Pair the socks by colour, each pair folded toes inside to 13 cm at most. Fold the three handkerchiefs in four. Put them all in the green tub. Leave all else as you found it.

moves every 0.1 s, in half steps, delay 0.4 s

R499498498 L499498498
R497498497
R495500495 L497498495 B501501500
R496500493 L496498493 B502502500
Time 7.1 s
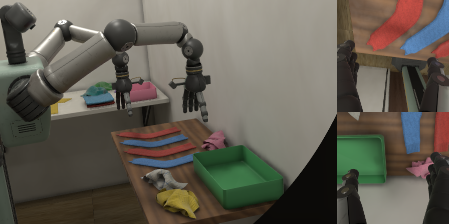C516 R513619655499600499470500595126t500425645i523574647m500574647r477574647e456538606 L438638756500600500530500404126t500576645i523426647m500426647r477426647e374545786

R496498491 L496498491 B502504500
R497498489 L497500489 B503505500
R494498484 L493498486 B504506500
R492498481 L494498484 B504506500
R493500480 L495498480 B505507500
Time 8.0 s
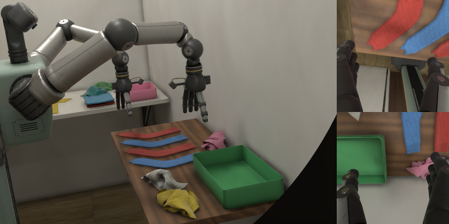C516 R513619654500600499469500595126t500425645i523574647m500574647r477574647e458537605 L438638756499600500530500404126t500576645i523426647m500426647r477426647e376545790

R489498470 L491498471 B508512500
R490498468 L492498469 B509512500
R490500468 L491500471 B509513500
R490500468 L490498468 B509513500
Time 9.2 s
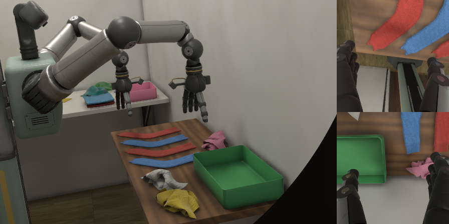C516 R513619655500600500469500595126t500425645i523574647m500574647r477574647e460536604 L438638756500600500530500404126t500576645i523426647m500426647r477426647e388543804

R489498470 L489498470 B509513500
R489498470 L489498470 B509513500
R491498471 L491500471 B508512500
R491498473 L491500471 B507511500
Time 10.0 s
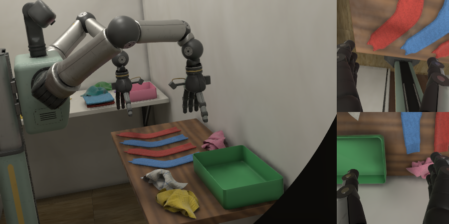C516 R513620655500600500469500595126t500425645i523574647m500574647r477574647e460536605 L438638756500600500530500405126t500576645i523426647m500426647r477426647e397540812

R494500482 L494498482 B505508500
R494498484 L494498484 B504507500
R493498488 L493498488 B503505500
R494498492 L494498490 B503504500
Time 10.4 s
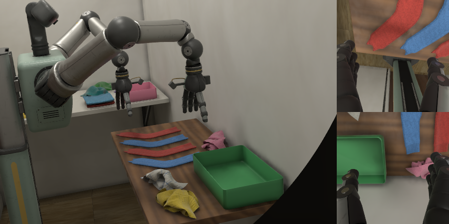C516 R513619655500600500469500595126t500425645i523574647m500574647r477574647e459536606 L438638756500600500530500405126t500576645i523426647m500426647r477426647e401539814

R496500493 L496500491 B502503500
R497498495 L497500495 B501502500
R499498498
hold
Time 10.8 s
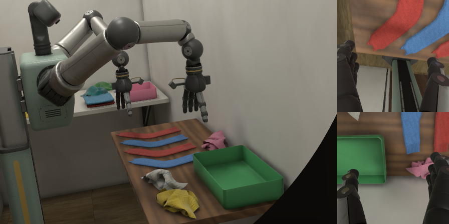C516 R513619655500600500469500595126t500425645i523574647m500574647r477574647e459536606 L438638756500600500530500405126t500576645i523426647m500426647r477426647e404538816

R496498499
hold
hold
R497502503t500501500i500499500m500499500r500499500 L501500490500494500500t500499500i500501500m500501500r500501500
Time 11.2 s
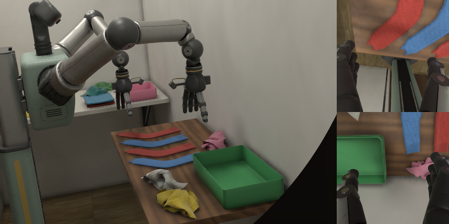C516 R513619655500600500469500595126t500425645i523574647m500574647r477574647e459536606 L438638756499600500530500405126t500576645i523426647m500426647r477426647e404538816

R496504507t500504502i500498501m500498501r500498501 L502500476500488500500t500496502i500502501m500502501r500502501
R496506507t500501500i500499500m500499500r500499500 L504498468500486500500t500499500i500501500m500501500r500501500
R496506509500498500500t500503501i500499500m500499500r500499500 L505498464500484500500t500497502i500502501m500502501r500502501
R494508509t500514504i500493502m500493502r500493502 L506500462500480500500t500486504i500507502m500507502r500507502
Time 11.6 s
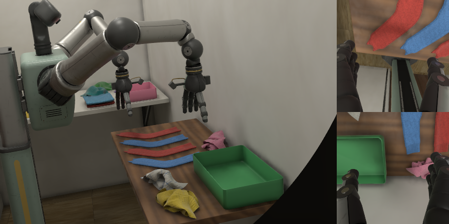C516 R513619655500600500469500595126t500425645i523574647m500574647r477574647e459537606 L438638756499600500530500405126t500576645i523426647m500426647r477426647e405538816

R493508511t500501499i500498499m500498499r500498499 L509500459500478500500t500499499i500502499m500502499r500502499
R495510511t500500498i500497499m500497499r500497499 L507500456500478500500t500500498i500502499m500502499r500502499
R495510513500498500500t500498497i500498499m500498499r500498499 L508500454500476500500t500503497i500501499m500501499r500501499
R495512513t500501498i500497499m500497499r500497499 L508500453499476498500t500499498i500504499m500504499r500504499
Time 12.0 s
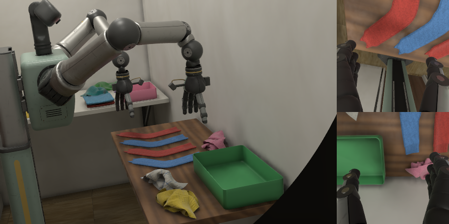C516 R513621657500600500468500595126t500428646i523572647m500572647r477572647e460537607 L439638749499600500541501409126t500573646i523428647m500428647r477428647e411538810

R494512515t500503499i500496500m500496500r500496500 L508502453499474498500t500497499e529498460
R494512515t500504500i500496500m500496500r500496500 L509502451500472500500t500496500i500504500m500504500r500504500
R495514513500498500500t500504500i500496500m500496500r500496500 L509502449500470500500t500496500i500504500m500504500r500504500
R495516513t500503500i500496500m500496500r500496500 L509504449498470499500i500505500m500505500r500505500
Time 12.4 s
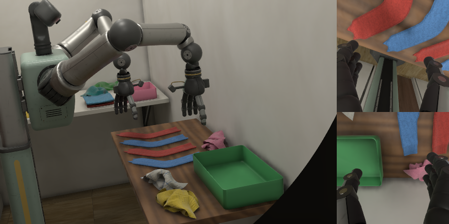C516 R512624659499600499468500595117t500431645i523567647m500567647r477567647e461538608 L442638739499600500556501417119t500569646i523433647m500433647r477433647e418538802

R494516515501498498500t500503500i500495500m500495500r500495500 L509504449498470499500t500497500i500505500m500505500r500505500
R494514515501498498500t500503500i500495500m500495500r500495500 L507504448500468500500t500497500i500505500m500505500r500505500
R492516514500498500500t500504500i500495500m500495500r500495500 L507506448500466500500t500496500i500505500m500505500r500505500
R492518514500498500500i500495500m500495500r500495500 L509506451500466500500t500495500i500505500m500505500r500505500
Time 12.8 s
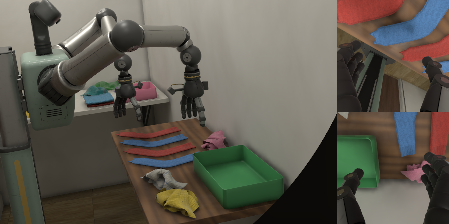C516 R511627662499600499467500594108t500436645i523562647m500562647r477562647e463540609 L444639728500600500573501431109t500565645i523438647m500438647r477438647e425538792

R494518515t500504500i500495500m500495500r500495500 L509506451498466499500i500505500m500505500r500505500
R494518515500498500500t500507500i500495500m500495500r500495500 L508508453498466499500t500493499i500505500m500505500r500505500
R494518515t500505500i500495500m500495500r500495500 L508508453501464498500t500496499i500505500m500505500r500505500
R495518513500498500500t500507500i500495500m500495500r500495500 L508508454501464498500t500494499i500505500m500505500r500505500e518510455
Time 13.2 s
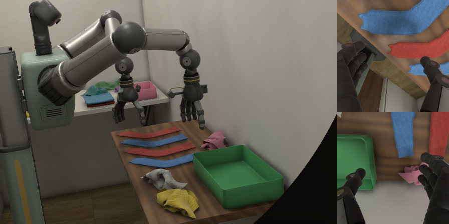C516 R511631665500600500465500594098t500440645i523556647m500556647r477556647e464541611 L446640717499600500587501451099t500561645i523444646m500444647r477444647e431541782

R495520511t500504500i500495500m500495500r500495500 L505508456500464500500t500492500i500505500m500505500r500505500e515510458
R495520511501498498500t500506500i500495500m500495500r500495500 L506510460500464500500t500491500i500505500m500505500r500505500
R495520513t500508500i500495500m500495500r500495500 L506510460498464499500t500496500
R493520511500498500500t500510500i500495500m500495500r500495500e507504512 L506510462498464499500t500486500i500509500m500509500r500509500
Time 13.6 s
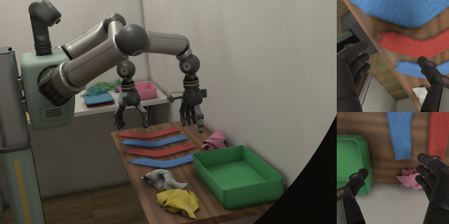C516 R510635668500600500464500593087t500445645i523550647m500550647r477550647e466543612 L449642706500600500597500476087t500555645i523450646m500450646r477450646e435543772

R493520511t500510500i500495500m500495500r500495500 L505510466500464500500t500501500i500503500m500503500r500503500
R496518509500498500500t500508500i500495500m500495500r500495500 L504510468500464500500t500499500i500504500m500504500r500504500
R496520507t500504500i500495500m500495500r500495500 L502510469501466498500t500499500i500505500m500505500r500505500
R496520509500498500500t500504499i500495500m500495500r500495500 L501510471501466498500t500494500
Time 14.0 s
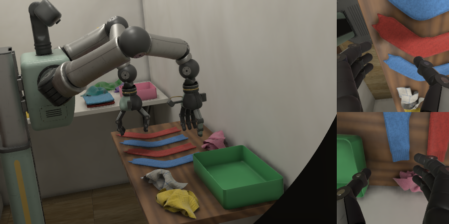C516 R509640670500600500463500593074t500452645i523544647m500544647r477544647e468545614 L450645697499600500600501503075t500548645i523455646m500455646r477455646e438547764

R496520509t500505499i500495500m500495500r500495500 L503510474498464499500t500491500i500505500m500505500r500505500e503506472
R496520507501498498500t500505500i500495500m500495500r500495500 L502512478498466499500t500489500i500505500m500505500r500505500e502506476
R497520505501498498500t500505500i500495500m500495500r500495500e508520502 L501512480500468500500t500495500i500505500m500505500r500505500e504512478
R495520505500498500500t500505500i500495500m500495500r500495500e510522503 L501512482500470500500t500495500i500505500m500505500r500505500
